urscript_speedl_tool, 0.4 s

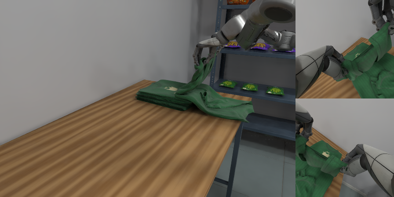R 361 213 1230, -16 98 10, -84 -19 51, 0, tips 17 43 135, 25 60 136, 7 59 137, -11 52 131. L 262 238 1078, -15 98 11, 78 19 -59, 1, tips 18 -46 132, 24 -63 135, 7 -64 136, -11 -58 132. Base. Camera 475, 0 36 93, 100 0 0

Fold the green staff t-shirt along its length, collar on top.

speedl(in_tool([0.000, -0.006, -0.008, -0.10, 0.00, 0.00]), a=5) # right
rq_move(254) # right
set_thumb([-0.003, -0.005, 0.002]) # right
set_index([0.000, 0.003, 0.000]) # right
set_middle([0.000, 0.000, 0.000]) # right
set_ring([0.000, 0.000, 0.000]) # right
speedl(in_tool([0.000, -0.002, -0.006, 0.10, 0.01, 0.00]), a=5) # left
rq_move(255) # left
set_thumb([0.000, 0.000, 0.000]) # left
set_index([0.000, 0.000, 0.000]) # left
set_middle([-0.001, 0.003, -0.001]) # left
set_ring([0.000, 0.000, 0.000]) # left
set_base([0.000, 0.000, 0.000])
